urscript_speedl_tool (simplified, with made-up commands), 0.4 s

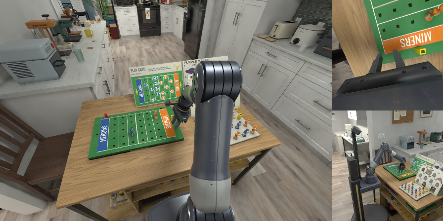R 50 610 521, -28 96 -6, -27 -1 96, 34. Base. Head -14 44. Camera 726, 0 69 72, 100 0 0

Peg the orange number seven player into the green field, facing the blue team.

speedl(in_tool([-0.251, -0.065, -0.074, 0.00, -0.07, -0.03]), a=5)
rq_move(176)
set_base([0.000, 0.000, 0.000])
set_head([0.00, 0.00])
